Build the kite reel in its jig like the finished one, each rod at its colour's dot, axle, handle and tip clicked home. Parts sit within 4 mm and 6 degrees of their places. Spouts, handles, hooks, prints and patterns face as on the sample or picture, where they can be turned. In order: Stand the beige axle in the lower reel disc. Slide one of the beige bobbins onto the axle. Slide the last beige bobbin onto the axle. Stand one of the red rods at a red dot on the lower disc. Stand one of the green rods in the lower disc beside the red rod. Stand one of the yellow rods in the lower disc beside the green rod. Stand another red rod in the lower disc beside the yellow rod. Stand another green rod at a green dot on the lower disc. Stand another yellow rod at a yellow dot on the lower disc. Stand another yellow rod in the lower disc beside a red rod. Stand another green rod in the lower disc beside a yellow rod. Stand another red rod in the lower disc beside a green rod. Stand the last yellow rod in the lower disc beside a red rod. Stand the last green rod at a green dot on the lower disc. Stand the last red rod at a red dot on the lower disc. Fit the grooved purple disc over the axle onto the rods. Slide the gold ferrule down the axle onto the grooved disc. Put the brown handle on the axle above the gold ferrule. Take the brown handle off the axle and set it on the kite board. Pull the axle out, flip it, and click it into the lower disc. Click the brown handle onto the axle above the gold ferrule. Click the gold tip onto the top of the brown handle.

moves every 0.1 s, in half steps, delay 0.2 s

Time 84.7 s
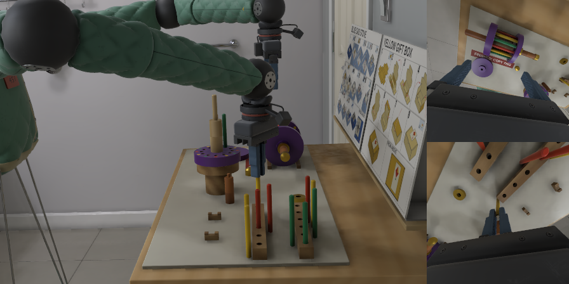C515 R519606560500600500437500422008e426515480 L539573662500600500502500400110e461519763

R499430506e507478511
R500416520500504500500e512470518
R501414542500508500500e525470529
R500424564500512500500e535466541
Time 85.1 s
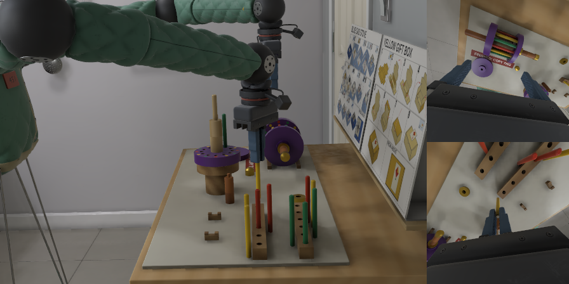C515 R519593561500600500436500423008e424509481 L539573662500600500502500400110e461519763

R498438580500514500500
R493448592500514500500
R482462595500514500500
R472472595500514500500e544476554
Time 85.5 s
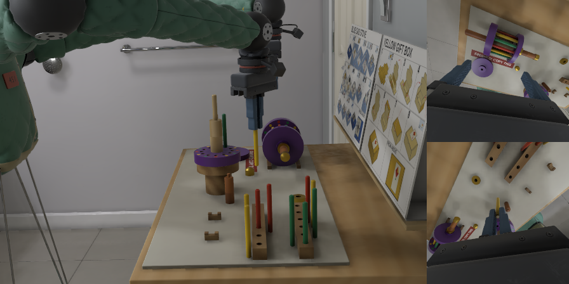C515 R519580577500600500429500429008e430502488 L539573662500600500502500400110e461519763

R462478594500514500500e542476553
R455486589500512500500e538484549
R450498577500510500500e531492540
R457508555500508500500
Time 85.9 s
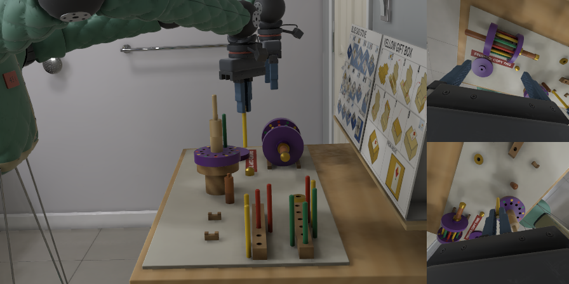C515 R512576597500600500423500437008e437496497 L539573662500600500502500400110e461519763

R472512531
R484512514
hold
hold
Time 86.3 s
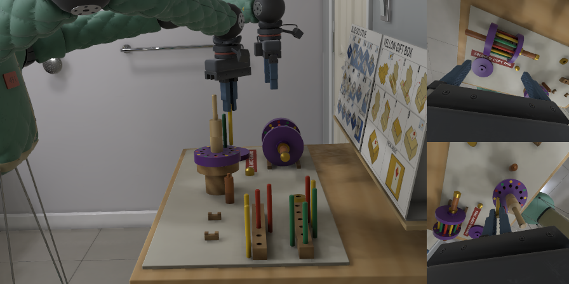C515 R506578605500600500420500440008e439495500 L539573662500600500502500400110e461519763

hold
hold
R498500502
R498504502
R498508502
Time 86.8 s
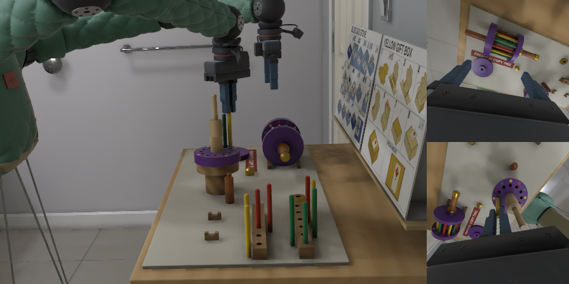C515 R506579605500600500420500439008e439495500 L539573662500600500502500400110e461519763

R498510502
R498518502
R498524502
R498526502
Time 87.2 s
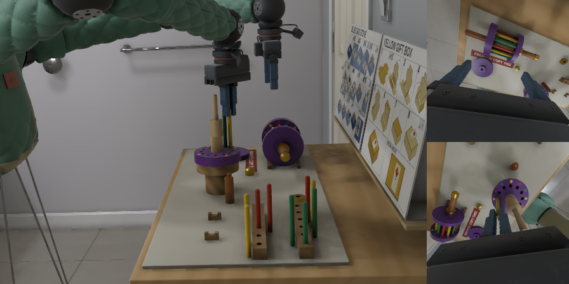C515 R506581605500600500420500439008e440497500 L539573662500600500502500400110e461519763

R498522502
hold
R496502502
hold
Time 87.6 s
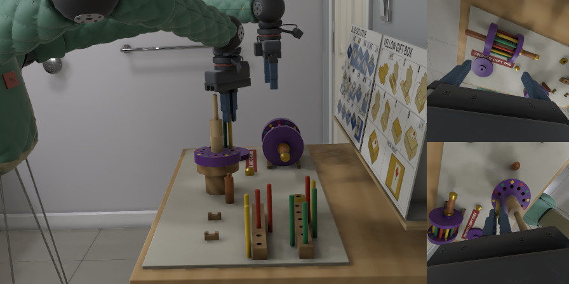C515 R506585605500600500420500439008e441498500 L539573662500600500502500400110e462519763

hold
hold
R498496502
R498496502500500500500
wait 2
R498496502500500500510
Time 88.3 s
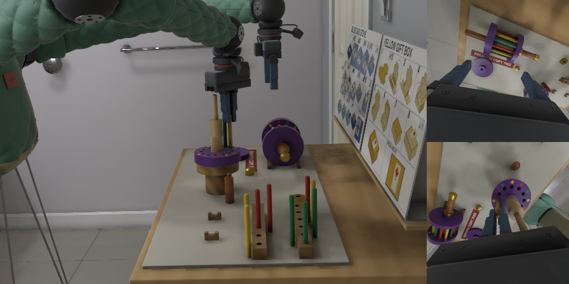C515 R506585605500600500420500439008e441499500 L539573662500600500502500400110e461519763

R498496502500500500508
hold
hold
R498492502
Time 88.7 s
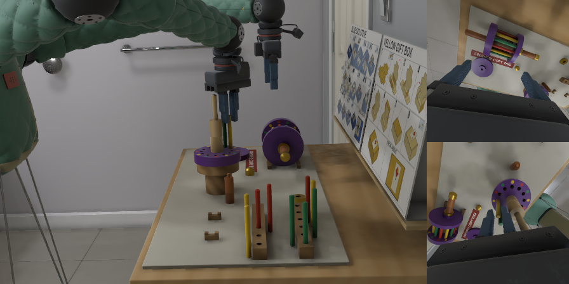C515 R506585605500600500420500439016e440499500 L539573662500600500502500400110e461519763

R498482502
R498470500
R498460498
R505464491
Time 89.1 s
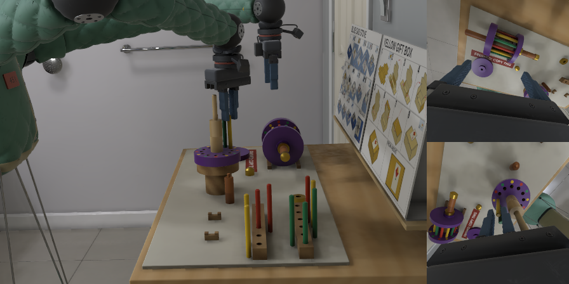C515 R506581604500600500420500439016e440498500 L539573662500600500502500400110e461519763

R520482470500502500500
R532506450500504500500e497516490
R543522431500510500500e496522485
R550528419500516500510
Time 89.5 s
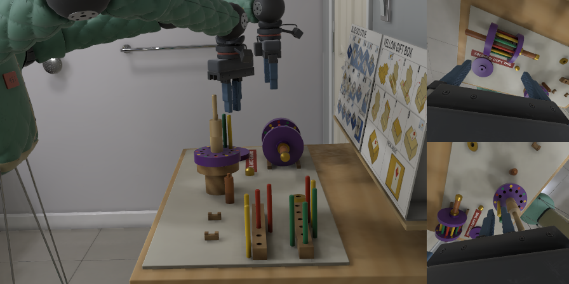C515 R510578598500600500420500441016e437498497 L539573662500600500502500400110e461519763

R550530417500518500500
R548532417500518500500
R548532417498516500500e501528490
R548530417498516498500e503522494
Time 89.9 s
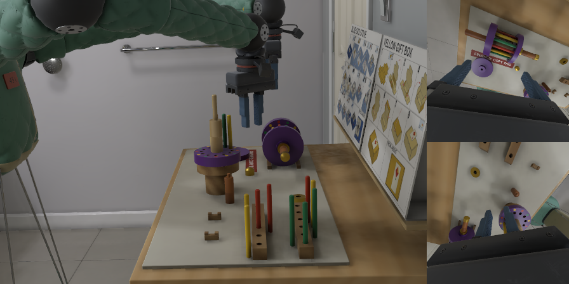C515 R521585580499600501413500451026e434504491 L539573662500600500502500400110e461519763

R548528417498518498500
R548526417498518500500
R549526413500518500500
R549524415500514498500
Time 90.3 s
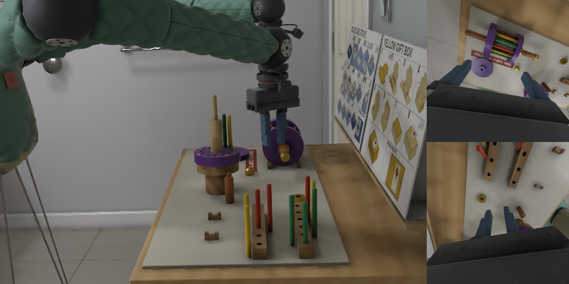C515 R532592562499600500407499462026e432508488 L539573662500600500502500400110e461519763

R544520419500510498500e513524506
R537514430498506500500e517516512
R524510451
R511506475
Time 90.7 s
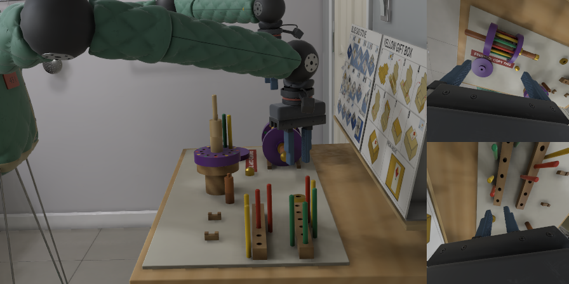C515 R541597544499600500405500470026e432512486 L539573662500600500502500400110e461519763

hold
R500496500
R498496502
hold
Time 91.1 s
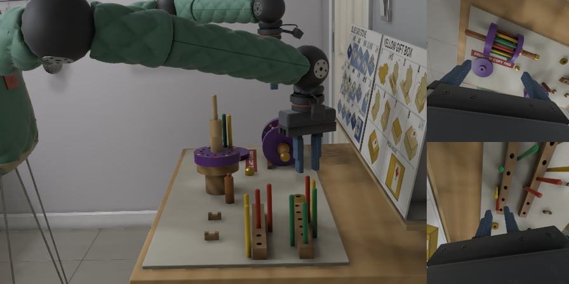C515 R543599541499600500405499470026e432513486 L539573662500600500502500400110e461519763

hold
R498510502
R498524502
R498532502
R498530502
R498516502
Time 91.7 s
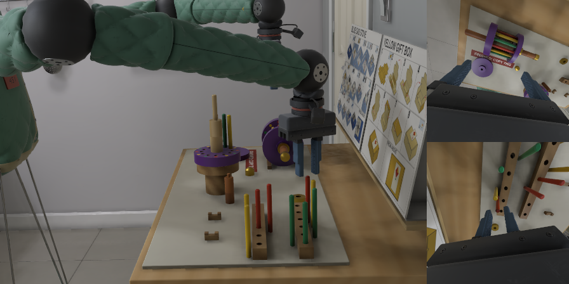C515 R543603541500600500405499470026e432515486 L539573662500600500502500400110e461519763

R498502502
R498494502500500498500
R498494502500500498474
R498496502
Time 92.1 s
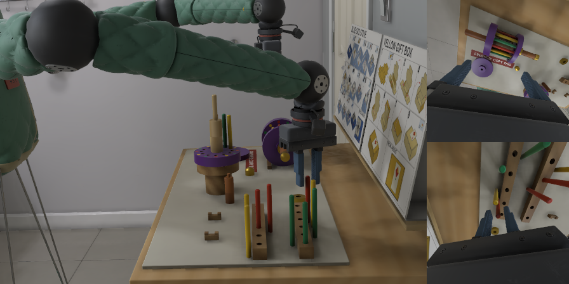C515 R543606541500600500405500470026e433516486 L539573662500600500502500400110e461519763

hold
hold
hold
hold
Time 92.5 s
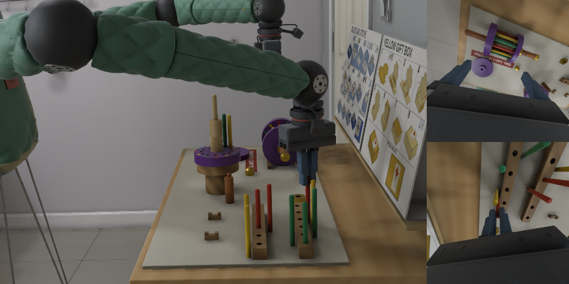C515 R543606541500600500405500470008e433516486 L539573662500600500502500400110e461519763

R498488502
R498472502
R498448504e510484513
R495422507e506474513
R485410524500502500500e508470515
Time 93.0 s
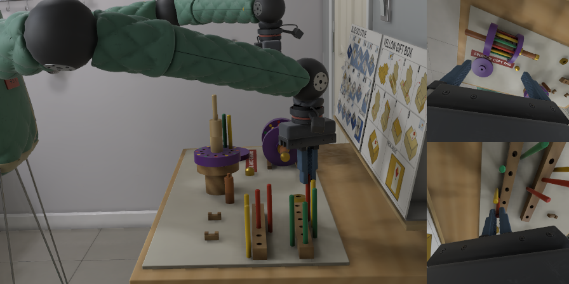C515 R543603541500600500405500470008e432514486 L539573662500600500502500400110e461519763

R472416549500506502500
R461430572500508502500
R453446589500508500500
R446460594500508500500e517478524
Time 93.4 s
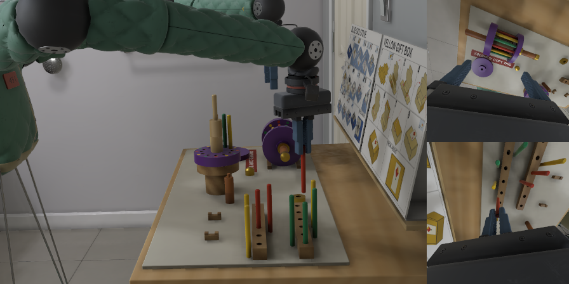C515 R540586548500600500404500473008e430506486 L539573662500600500502500400110e461519763

R442470598500508500500e521476529
R440474597500508500500e523480529
R440480595500508502500e526486531
R436484597502508502500e528482536
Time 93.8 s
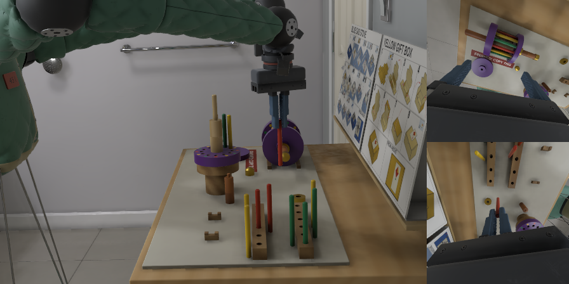C515 R529579567501600499402500479008e431500489 L539573662500600500502500400110e461519763

R436488595502508500500
R437492589500508500500
R435496585500506500500
R445502568500506500500
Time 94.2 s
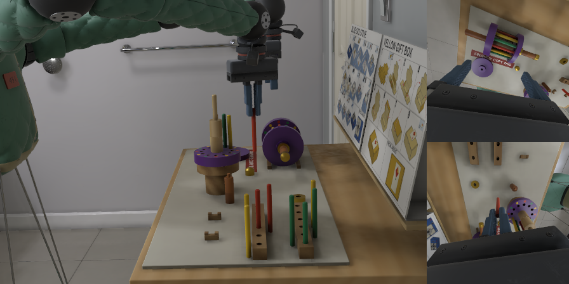C515 R516576588500600500401500485008e434495495 L539573662500600500502500400110e461519763

R465510540
R484512516
R493506505
hold
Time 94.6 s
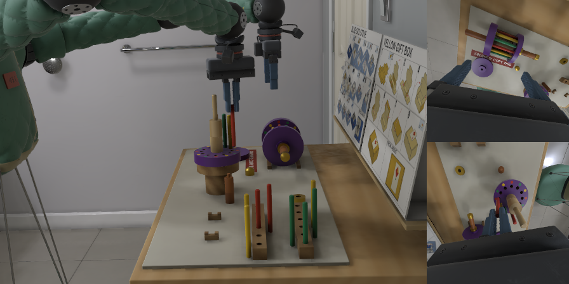C515 R507578599500600499401500488008e436495497 L539573662500600500502500400110e461519763

hold
hold
R498500502
R498504504
R498508502e514506514
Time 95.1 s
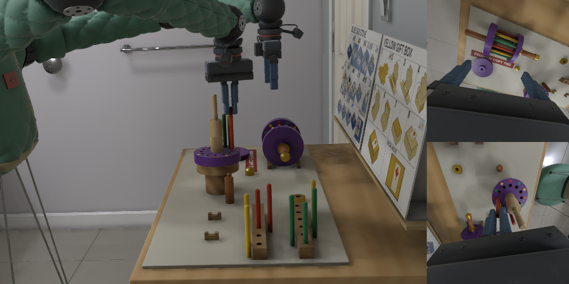C515 R507578600500600500401500488008e437495498 L539573662500600500502500400110e461519763

R500512502e513504512
R498518502
R496522502
R498524502
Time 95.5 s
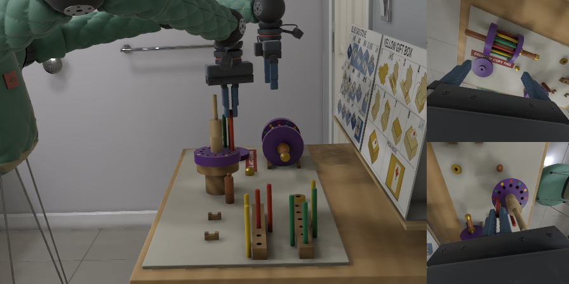C515 R507581600500600500401500488008e437495498 L539573662500600500502500400110e461519763

R498522502
hold
R498502502
hold
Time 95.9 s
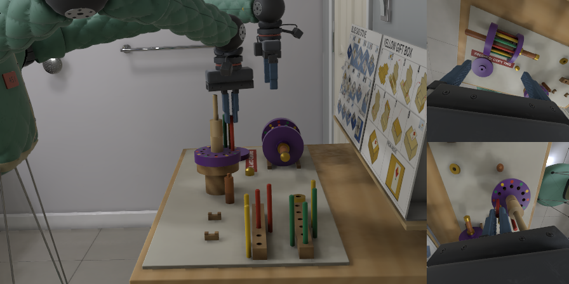C515 R507585600500600500401500488008e438497498 L539573662500600500502500400110e462519763

hold
R498496502
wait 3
R498496502500500500510
R498496502500500500508
hold
